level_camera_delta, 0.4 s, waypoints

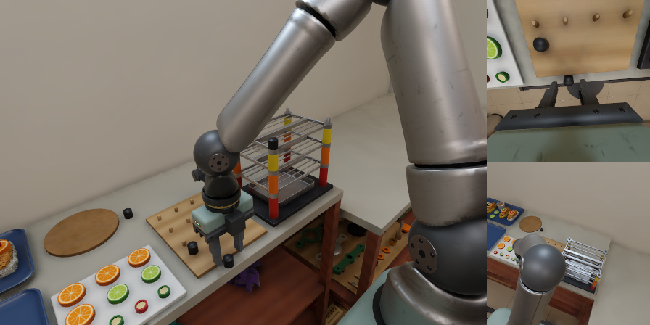R -55 432 428, 0 100 0, 76 0 65, 44. Base. Camera 471, -3 47 88, 100 5 0

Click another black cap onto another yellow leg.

R500524500500500500500 B500500500
